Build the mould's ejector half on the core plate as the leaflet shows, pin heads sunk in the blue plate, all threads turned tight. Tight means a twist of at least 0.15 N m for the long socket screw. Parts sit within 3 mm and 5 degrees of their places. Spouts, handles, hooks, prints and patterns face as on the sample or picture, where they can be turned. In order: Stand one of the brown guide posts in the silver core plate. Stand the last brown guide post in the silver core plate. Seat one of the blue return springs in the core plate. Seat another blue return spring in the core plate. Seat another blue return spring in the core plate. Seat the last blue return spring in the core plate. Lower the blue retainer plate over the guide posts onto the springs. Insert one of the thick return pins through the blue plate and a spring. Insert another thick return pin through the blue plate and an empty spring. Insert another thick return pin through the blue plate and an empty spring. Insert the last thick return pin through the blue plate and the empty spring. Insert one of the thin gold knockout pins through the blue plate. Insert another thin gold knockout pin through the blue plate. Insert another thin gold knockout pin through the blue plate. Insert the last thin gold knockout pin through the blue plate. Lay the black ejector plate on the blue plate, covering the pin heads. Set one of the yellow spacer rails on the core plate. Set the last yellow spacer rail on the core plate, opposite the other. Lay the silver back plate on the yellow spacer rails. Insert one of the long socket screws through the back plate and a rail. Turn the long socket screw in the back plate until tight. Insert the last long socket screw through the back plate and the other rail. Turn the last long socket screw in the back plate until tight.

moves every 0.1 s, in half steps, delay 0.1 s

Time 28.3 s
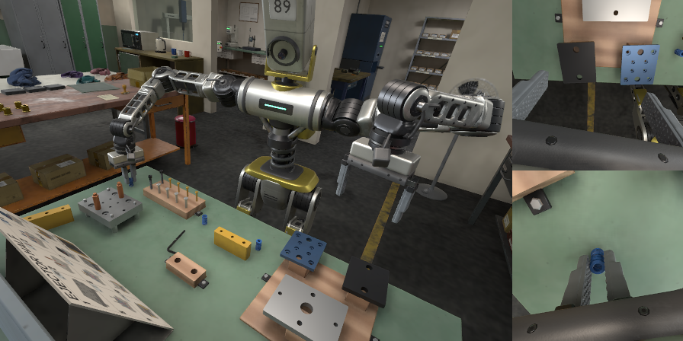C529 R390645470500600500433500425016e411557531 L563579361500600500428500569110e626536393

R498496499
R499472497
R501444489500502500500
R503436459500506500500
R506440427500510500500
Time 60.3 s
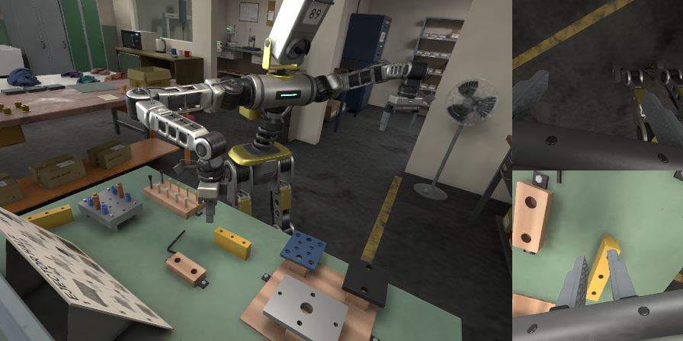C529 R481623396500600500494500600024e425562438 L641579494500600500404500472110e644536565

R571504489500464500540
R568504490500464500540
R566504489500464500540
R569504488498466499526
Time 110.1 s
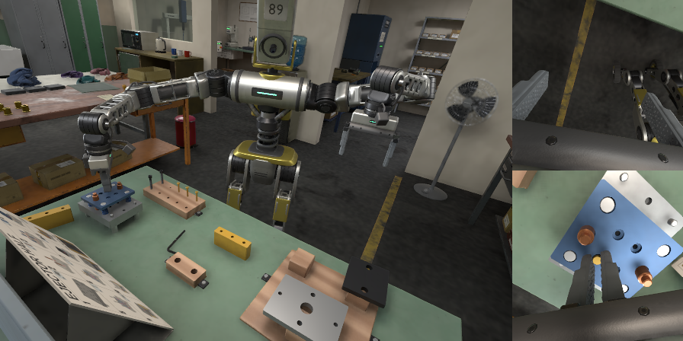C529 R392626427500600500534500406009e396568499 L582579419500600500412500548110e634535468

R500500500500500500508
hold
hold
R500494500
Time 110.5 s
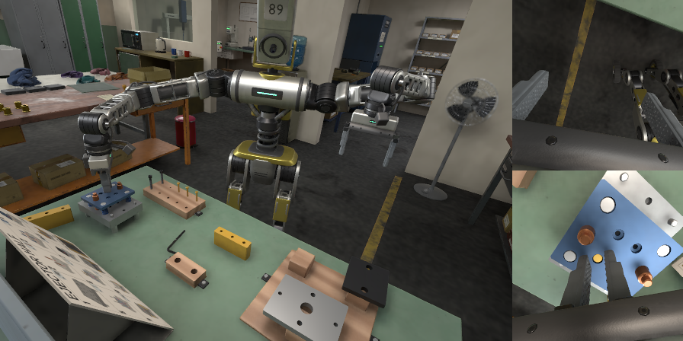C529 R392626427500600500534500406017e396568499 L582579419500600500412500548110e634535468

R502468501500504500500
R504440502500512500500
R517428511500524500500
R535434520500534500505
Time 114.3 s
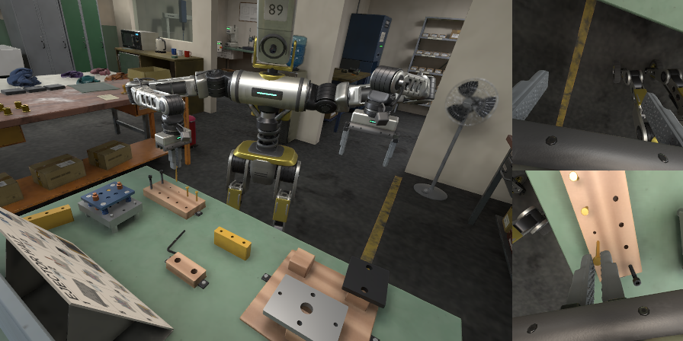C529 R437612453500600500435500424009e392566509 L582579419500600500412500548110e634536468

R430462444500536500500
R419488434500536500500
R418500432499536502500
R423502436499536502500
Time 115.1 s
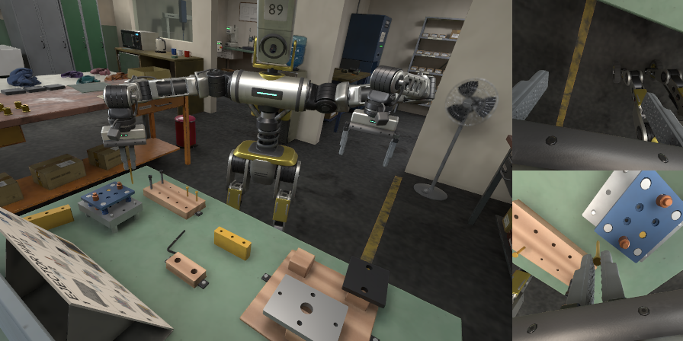C529 R407607429501600501405501469009e396564499 L582579419500600500412500548110e634536468

R457518465499528502500
R467524472499514502500
R481518484
R494506495500502500500
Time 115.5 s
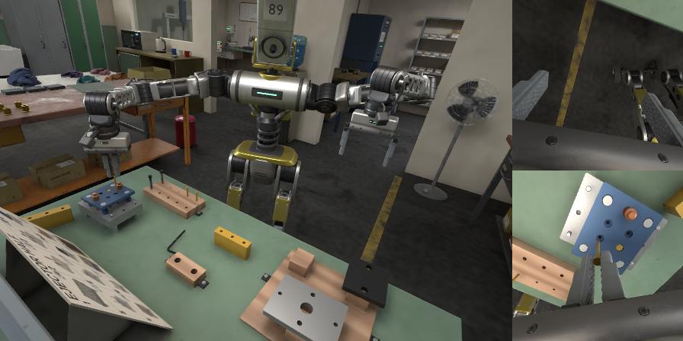C529 R400611423500600500402500483009e398565494 L582579419500600500412500548110e634536468

R500500500
hold
hold
R500506500
R503512499
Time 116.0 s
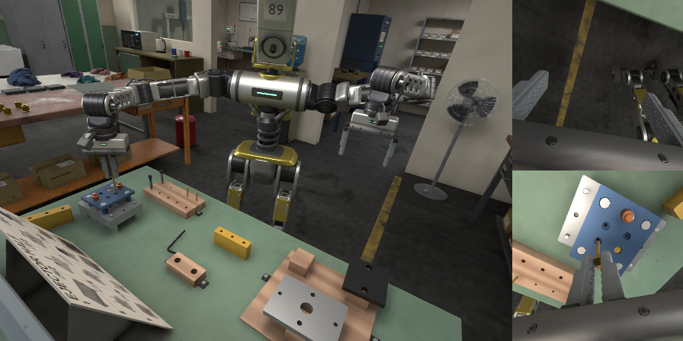C529 R400611423500600500401500483009e398565494 L582579419500600500412500548110e634536468

R503514499
R500514500
R500510500
hold
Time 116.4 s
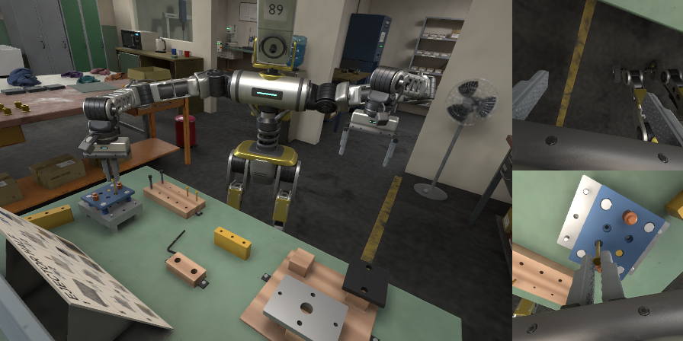C529 R400614423500600501401500483009e398566494 L582579419500600500412500548110e634536468

hold
hold
R499516502498500499500
R497534501497500496500
R497546501
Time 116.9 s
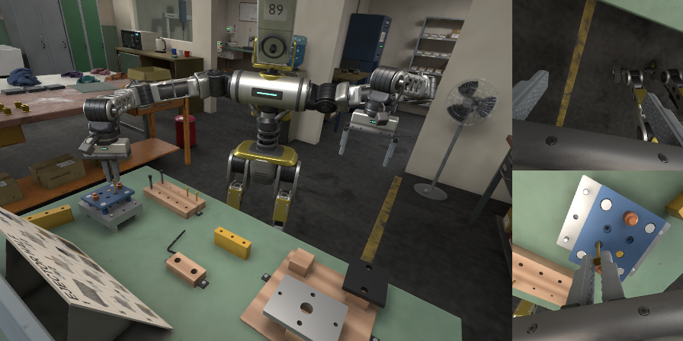C529 R400616423501600500401500483009e398567495 L582579419500600500412500548110e634536468

R500546500
R502536501
R500522500
R500510500
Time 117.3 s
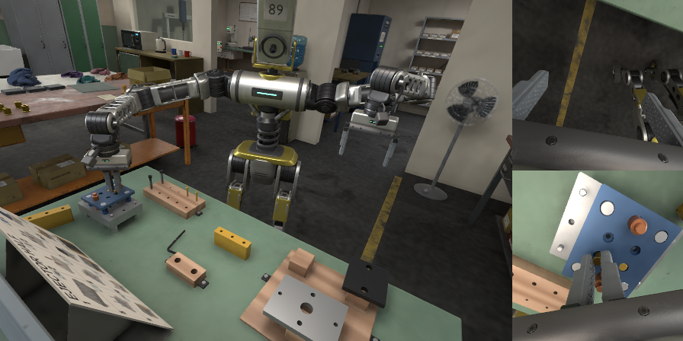C529 R400625423502600499401501483009e398570495 L582579419500600500412500548110e634536468

hold
hold
R500500500500500500510
R500500500500500500508
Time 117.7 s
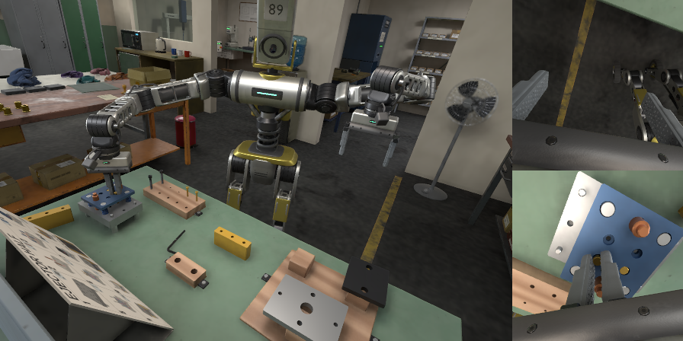C529 R400626423502600499401502483017e398570495 L582579419500600500412500548110e634536468

hold
hold
R500494500
R502468501500502500500
R510442503500508500500
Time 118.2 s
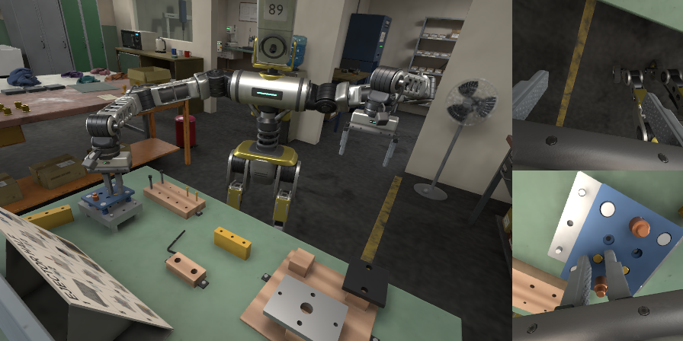C529 R400625423502600500401502483017e398569495 L582579419500600500412500548110e634536468

R538438513500516500500
R571452525500524500505
R592482531502526501500
R602508534502526501500
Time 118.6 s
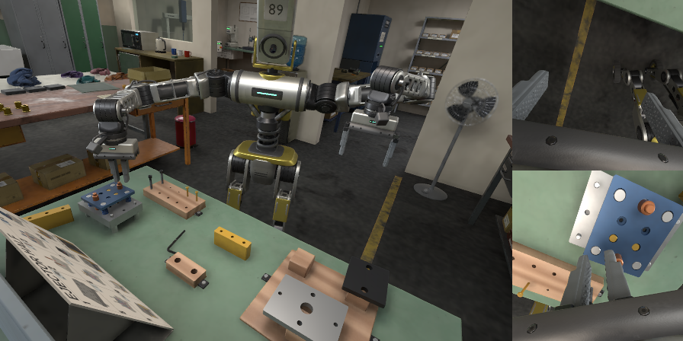C529 R410613426501600499400501496022e397567497 L582579419500600500412500548110e634536468

R605526535502524501500
R607528536500524500500
R607528536501526498500
R605526535501528498500
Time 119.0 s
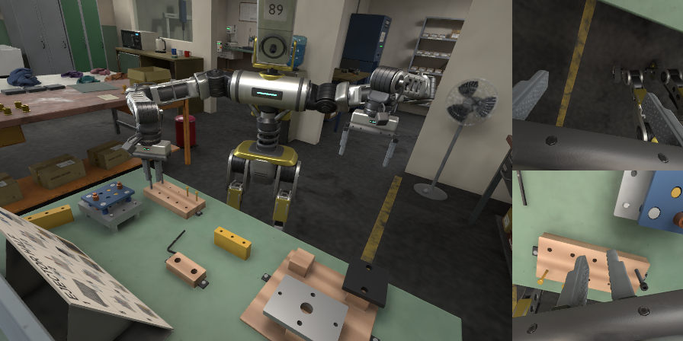C529 R433618434500600499401500514022e398571496 L582579419500600500412500548110e634536468

R602530534503530499500
R598532532502532501500
R579534526500524500500e523522473
R552532517500512500500
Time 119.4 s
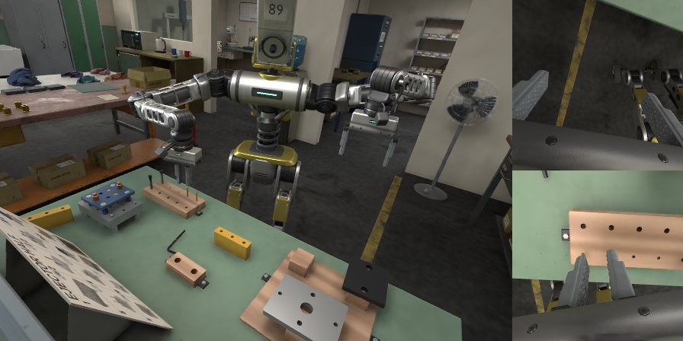C529 R454624441500600500406500535022e403577490 L582579419500600500412500548110e634536468

R525522508
hold
hold
R500500500
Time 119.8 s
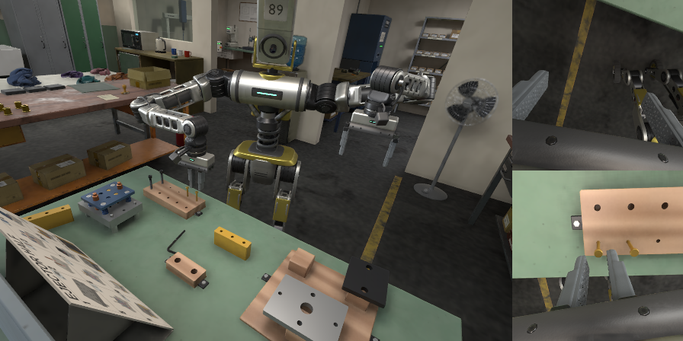C529 R459628442500600500407500538022e404578489 L582579419500600500412500548110e634536468

R500502500
R500510500
R499518502
R499522502
R497522501
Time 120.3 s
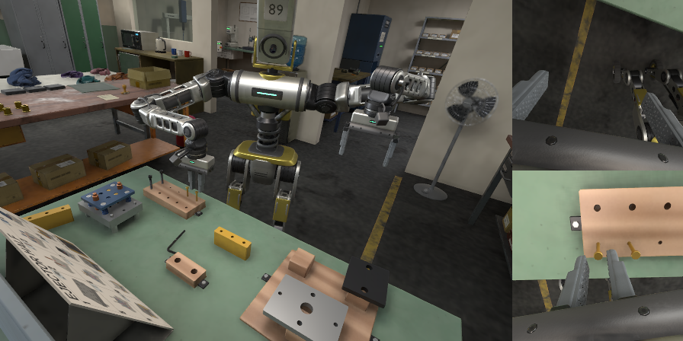C529 R459631443500600500407500537022e404579490 L582579419500600500412500548110e634536468

R500514500
hold
R500500500
R500500500500500500478
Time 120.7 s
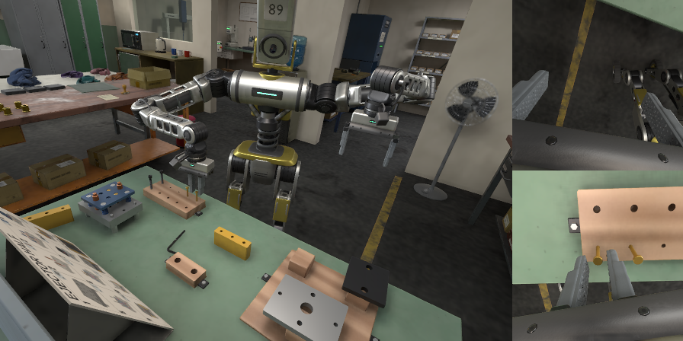C529 R459633443500600500407500538022e404580490 L582579419500600500412500548110e634536468

hold
R500500500
hold
R500494500
R500468500
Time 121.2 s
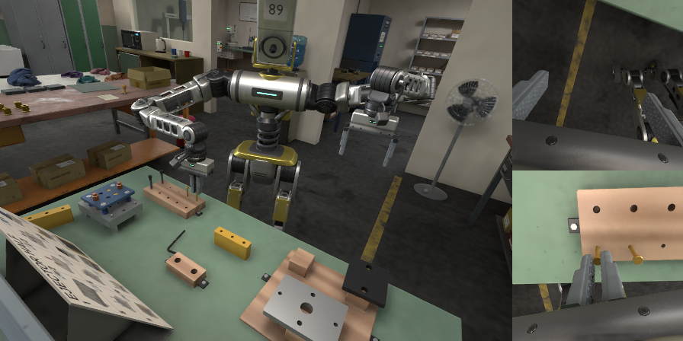C529 R458633443500600500407500538009e404580490 L582579419500600500412500548110e634536468

R498438499500502500500
R490412497500510500500
R478402491500518500500
R448416478501524498500
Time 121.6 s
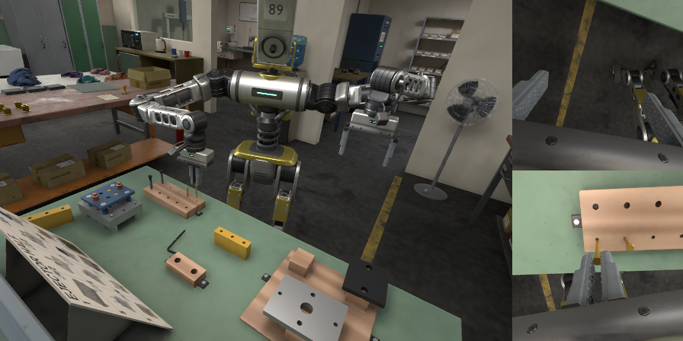C529 R457619442500600500409500542009e403573489 L582579419500600500412500548110e634536468

R419442466501528498500
R400470458500528500500
R394490457499524502500
R394498457499524502500
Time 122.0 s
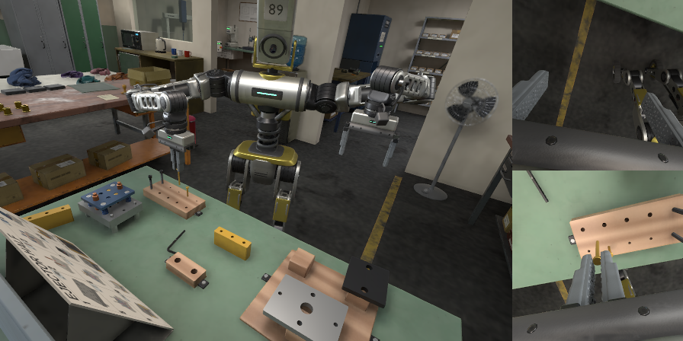C529 R440608435500600500419500559009e399568493 L582579419500600500412500548110e634536468

R395498456500526500500
R393498455500530500500
R393500455499532502500
R398502457499534502500
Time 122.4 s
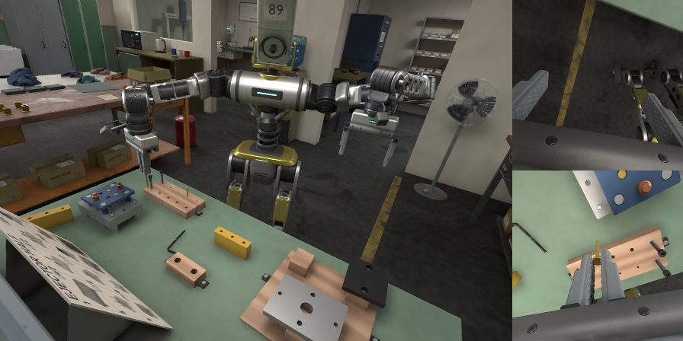C529 R417608426501600500433500574009e399567493 L582579419500600500412500548110e634536468

R405504461499536502500
R424514468499526502500
R445520476499512502500
R473516486499504502500
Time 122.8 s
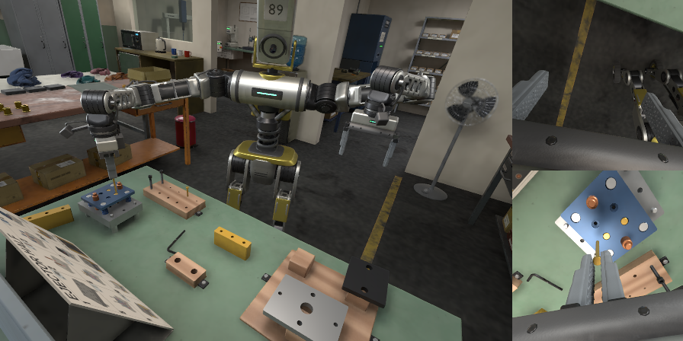C529 R398610418501600500450500587009e401566489 L582579419500600500412500548110e634536468

R492506494
hold
hold
hold
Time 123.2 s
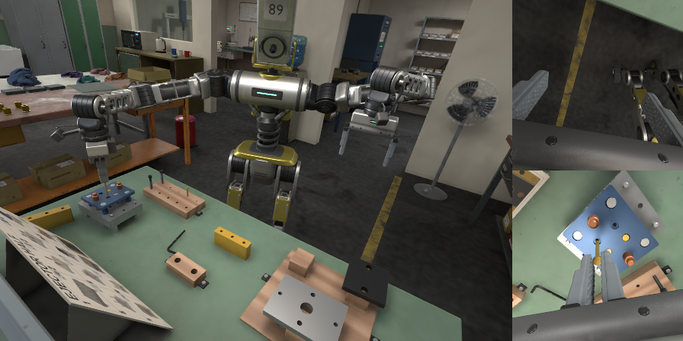C529 R397611417500600500451500587009e401566489 L582579419500600500412500548110e634536468

hold
R500506500
R500512500
R500516500
R500514500
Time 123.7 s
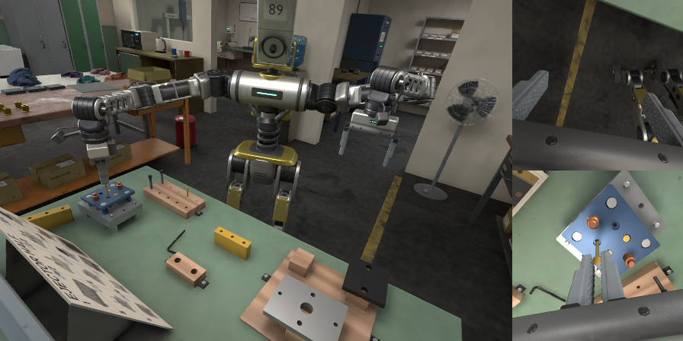C529 R397613417500600500451500587009e401567489 L582579419500600500412500548110e634536468

R500510500
R500504500
hold
hold
R500516500
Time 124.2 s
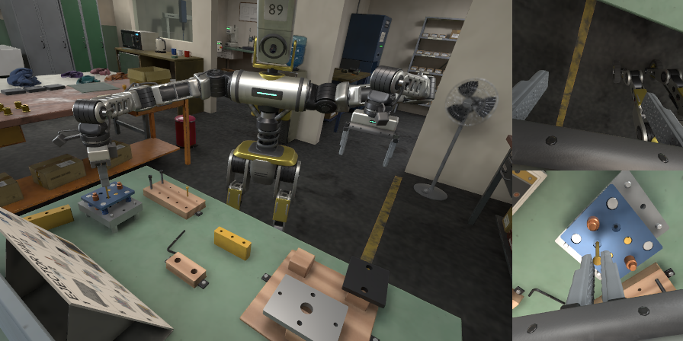C529 R397614417500600500450500587009e401567489 L582579419500600500412500548110e634536468

R500534500
R500546500
R500546500
R500538500
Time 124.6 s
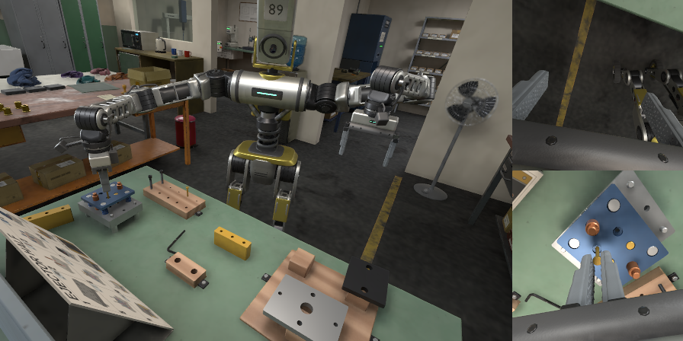C529 R397621417500600500451500587009e402570489 L582579419500600500412500548110e634536468

R500524500
hold
R500502500
hold
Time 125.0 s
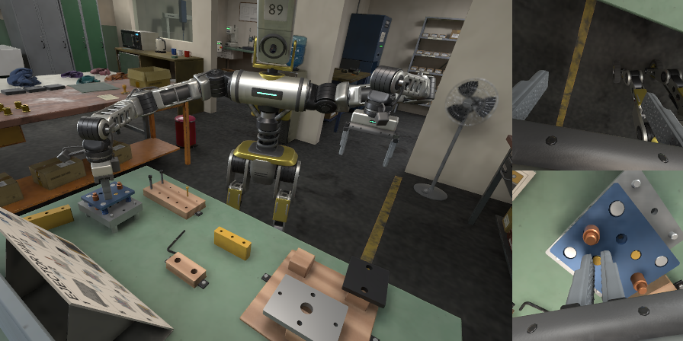C529 R397626417500600500450500587009e402572489 L582579419500600500412500548110e634536468

hold
R500500500500500500510
R500500500500500500508
hold
hold
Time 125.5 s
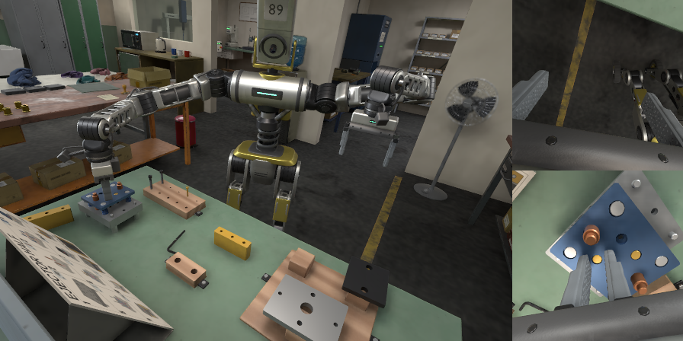C529 R397626417500600500450500587017e402572489 L582579419500600500412500548110e634536468

R500484500500498500500
R502456501500496500500
R521440513500490500500
R552446531500482500500
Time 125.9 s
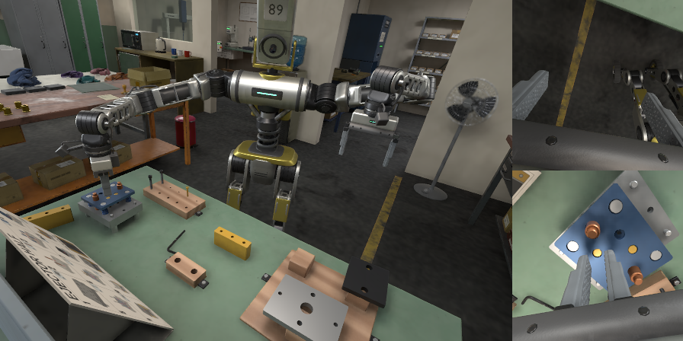C529 R398618418500600500447500585017e401569490 L582579419500600500412500548110e634536468

R577470548500478500505
R589498554500478500500
R593518556503480499500
R595526557503480499500e491506522
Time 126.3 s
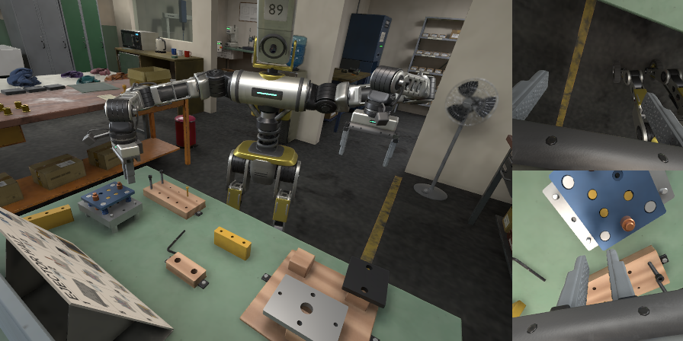C529 R416616429499600500435500576022e397570498 L582579419500600500412500548110e634536468

R595526557501478498500
R595524557501476498500
R595526555501474498500
R594530554501472498500
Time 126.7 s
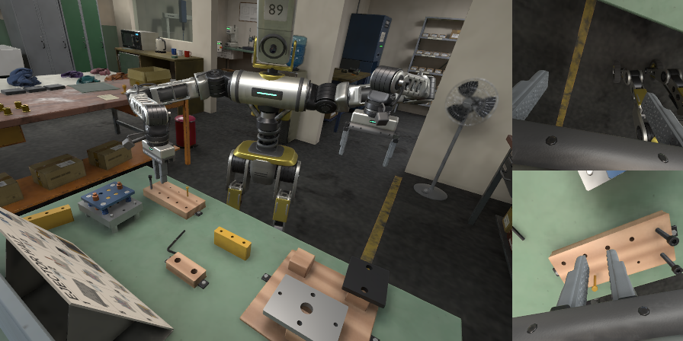C529 R436621441500600500422500563022e396572501 L582579419500600500412500548110e634536468

R581532548501476498500
R560534537501486498500
R537528521500494500500
hold
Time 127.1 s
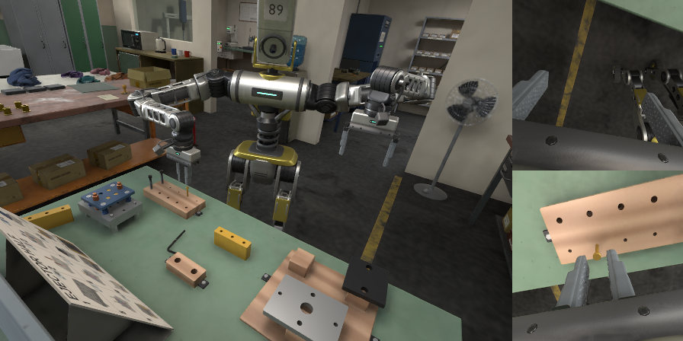C529 R449628448500600500416500554022e398576499 L582579419500600500412500548110e634536468

R504504502
hold
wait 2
R497508501
R497518501
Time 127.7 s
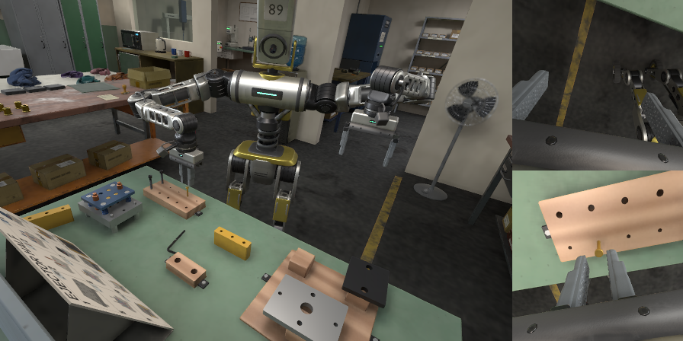C529 R449629449500600500415500553022e398576500 L582579419500600500412500548110e634536468

R499524502
R500522500
R500514500
hold
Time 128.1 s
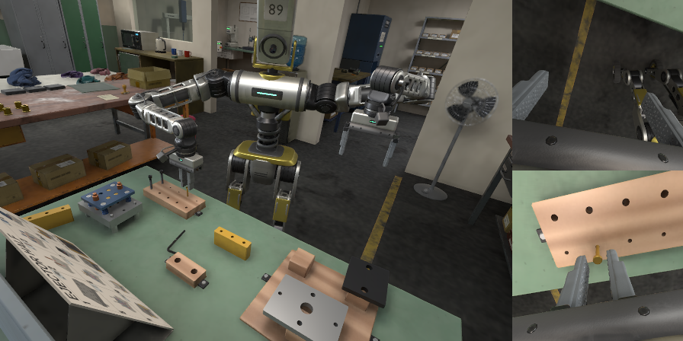C529 R449633449500600500415500553022e398578500 L582579419500600500412500548110e634536468

hold
R500500500500500500478
hold
hold
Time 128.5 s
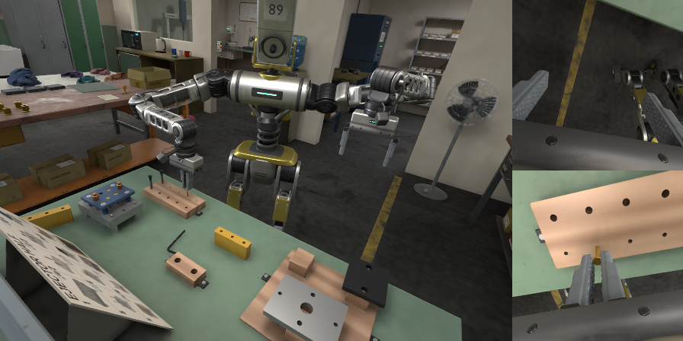C529 R449633449500600500415500553009e398578500 L582579419500600500412500548110e634536468

hold
R500494500
R500468500
R500438500
R496412498500494500500
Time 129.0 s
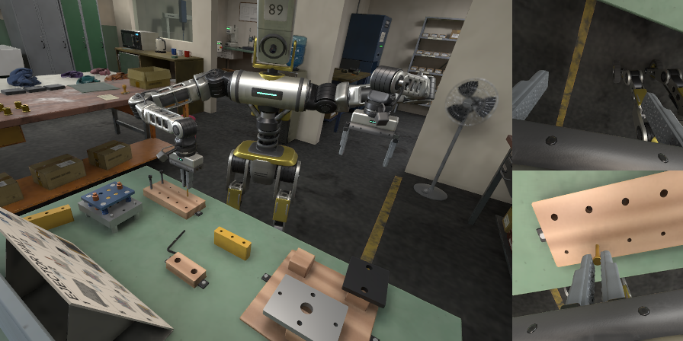C529 R449629449500600500415500553009e398576500 L582579419500600500412500548110e634536468

R489398495500488500500
R471396487500482500500
R450408479502480501500
R427436467502480501500
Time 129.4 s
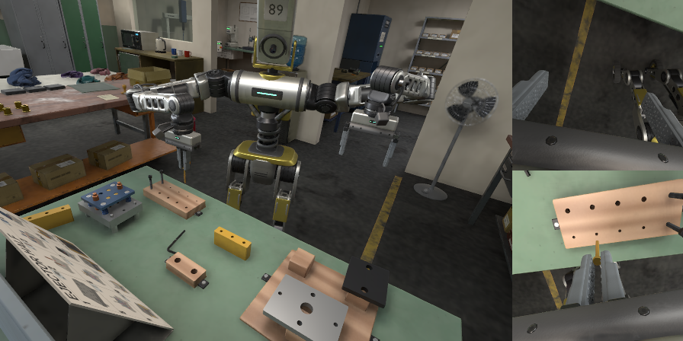C529 R445608447500600499411500545009e396568499 L582579419500600500412500548110e634536468

R409464458500480500500
R400484454500482500500
R397492452500482500500
R397496452499478502500
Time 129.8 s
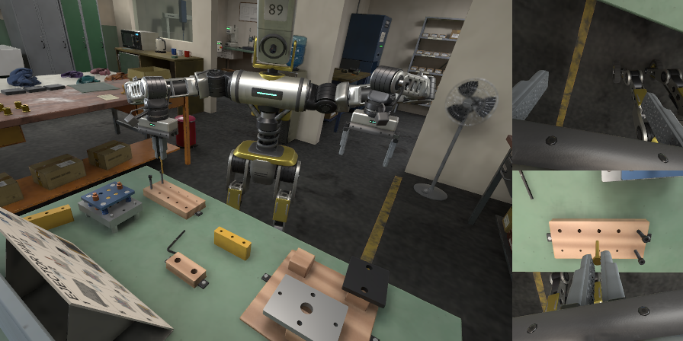C529 R426600438501600501405500532009e395564501 L582579419500600500412500548110e634536468

R397498452499476502500
R397500452499472502500
R398504453499472502500
R407520457499472502500
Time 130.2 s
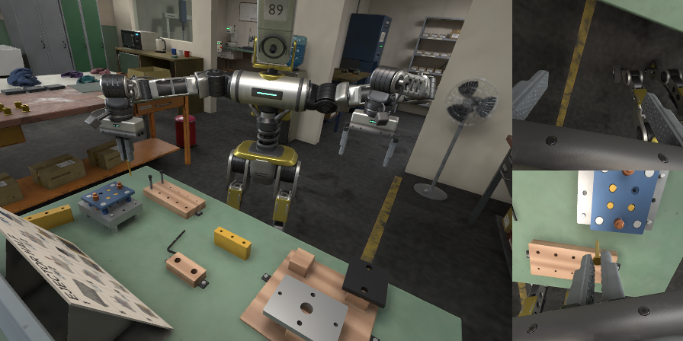C529 R404600429501600501401501514009e396563497 L582579419500600500412500548110e634536468

R422536463499476502500
R448550474499486502500
R471554486
R489538495
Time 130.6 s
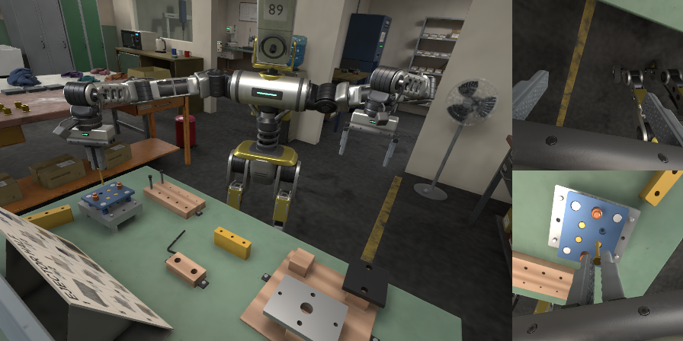C529 R390608422501600501400501501009e399564492 L582579419500600500412500548110e634536468

hold
R501502498
hold
R500502500
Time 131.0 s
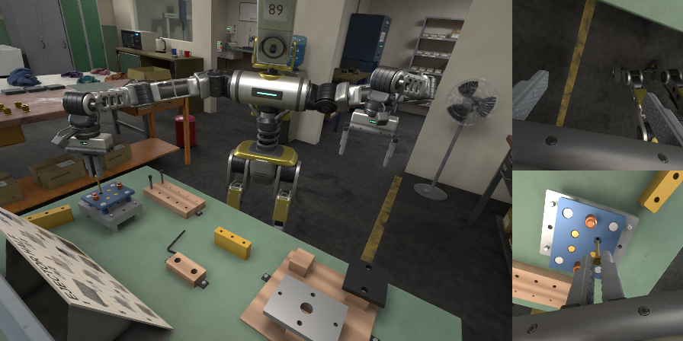C529 R389611422500600500400500501009e399565492 L582579419500600500412500548110e634536468

R500508500
R500512500
R500516500
R500514500
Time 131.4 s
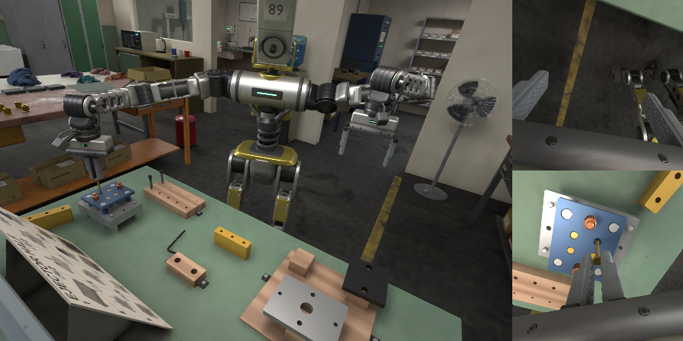C529 R389613422500600501400500501009e399566492 L582579419500600500412500548110e634536468

R500508500
hold
hold
R500518500
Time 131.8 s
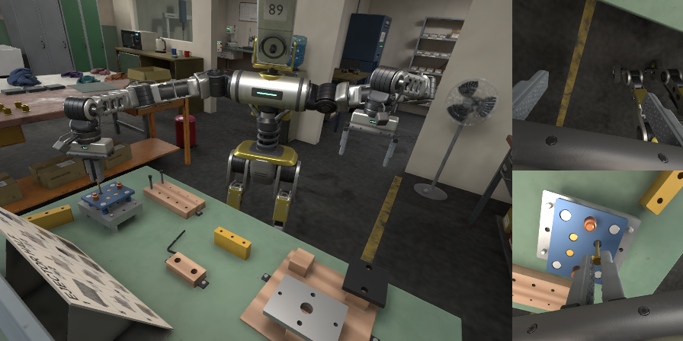C529 R389614422500600500400500501009e399566492 L582579419500600500412500548110e634536468

R500534500
R500546500
R500546500
R500538500
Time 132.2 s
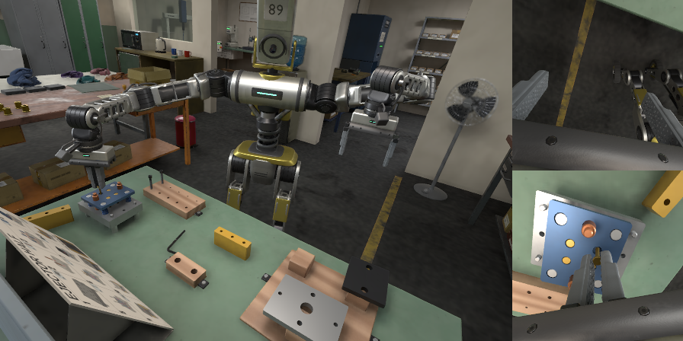C529 R389623422500600501400500501009e400569493 L582579419500600500412500548110e634536468

R500524500
hold
R500502500
hold
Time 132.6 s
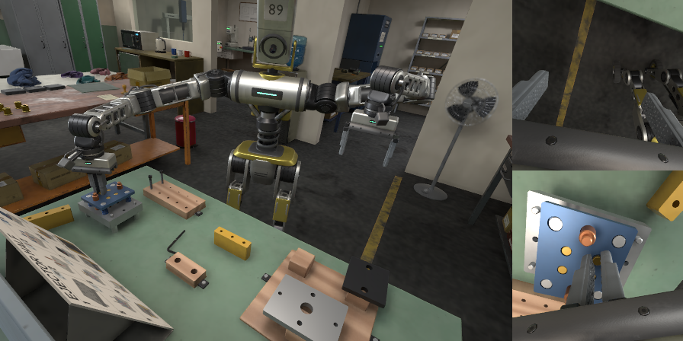C529 R389626422500600501400500501009e400571493 L582579419500600500412500548110e634536468

hold
R500500500500500500510 L499516479
R500496500500500500508 L498534459
R502476501 L498552438
R505450507 L497560427e473504457
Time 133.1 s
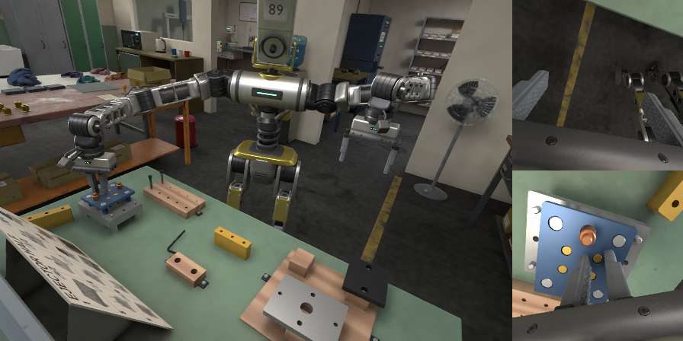C529 R389624422500600501400500501017e400570493 L582585412500600500412500548110e632535463

R519432525 L498564420
R534426544 L498566420
R543428557500500500500 L498566420
R544432563 L498566420
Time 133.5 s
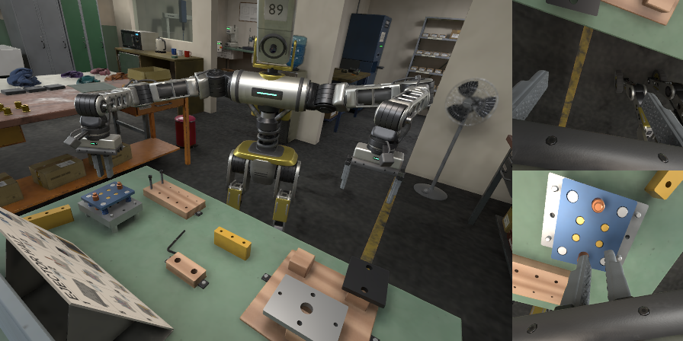C529 R395609430500600500400500501017e395565501 L581599395500600501412500548110e623537453

R548436565 L496564419
R549436563 L496564419
R549434563 L496564419
R548434565e490474538 L497566422e431536450
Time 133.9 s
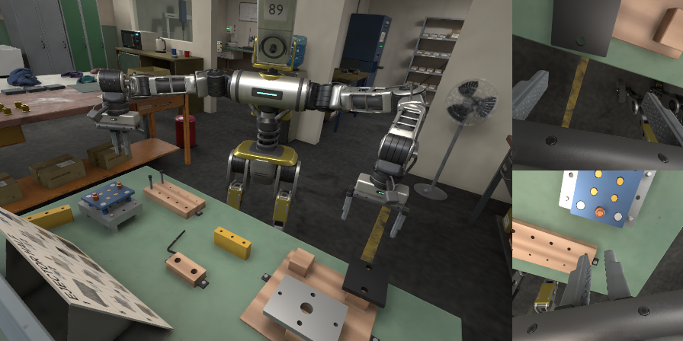C529 R405595443500600500400500501017e391561511 L581613378500600501412500548110e612543441

R548436565 L496566424
R547438562 L498564429498502499500
R540446554 L499558445
R533456541e498478517 L498548463e464534486
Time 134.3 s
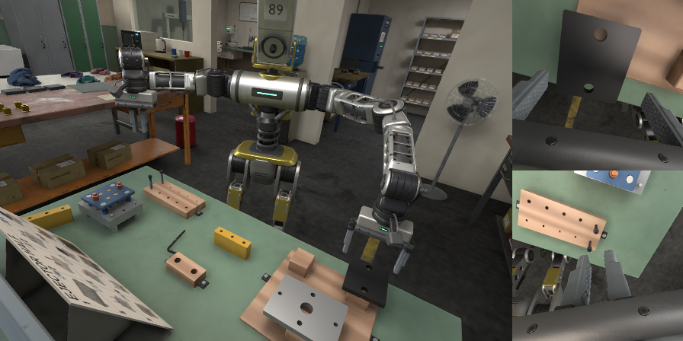C529 R414582455500600499400500501017e390557517 L580626364500600501413500548110e595554432

R519474525e499480511 L498528481
hold
hold
hold
